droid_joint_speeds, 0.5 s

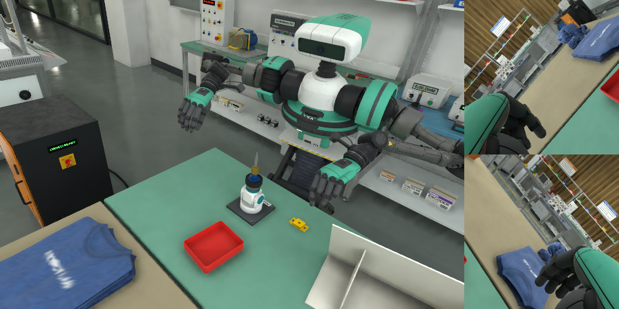R joints 113 86 -90 134 61 -55 39, 490 -246 288, 40 -3 -92, 88 29 38, 45, tips 15 16 124, 21 77 125, 4 77 125, -12 77 122, -27 79 110. L joints 42 77 -30 136 48 -56 37, 490 209 227, 41 -1 -91, -85 37 -38, 19, tips 15 -23 124, 15 -71 125, 6 -43 74, -10 -40 66, -22 -40 59. Torso joints 251. Base. Camera 1130 367 763, -68 -48 -55, -60 80 5

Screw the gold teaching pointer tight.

done
